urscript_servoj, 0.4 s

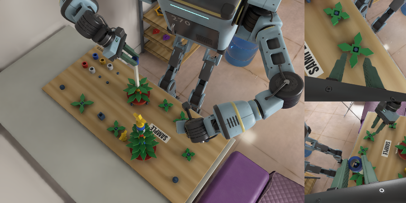R joints 135 45 -99 104 -39 65 -61, 443 -87 297, -25 65 -72, 94 35 0, 26. L joints 117 37 -111 85 125 -76 73, 475 177 68, -42 -31 -85, -59 81 -1, 35. Torso joints 409. Base. Camera 924 277 1007, -43 -26 -86, -51 86 -1
servoj([2.3485, 0.7909, -1.7312, 1.8201, -0.6843, 1.1423, -1.0582]) # right
rq_move(195) # right
servoj([2.0355, 0.6527, -1.9303, 1.4783, 2.1772, -1.3290, 1.2710]) # left
rq_move(173) # left
set_torso([0.409])
set_base([0.000, 0.000, 0.0000])

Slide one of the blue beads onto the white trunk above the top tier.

servoj([2.2146, 0.8019, -1.7765, 1.8552, -0.7850, 1.0366, -1.1196]) # right
rq_move(219) # right
servoj([2.0365, 0.6533, -1.9301, 1.4792, 2.1773, -1.3293, 1.2716]) # left
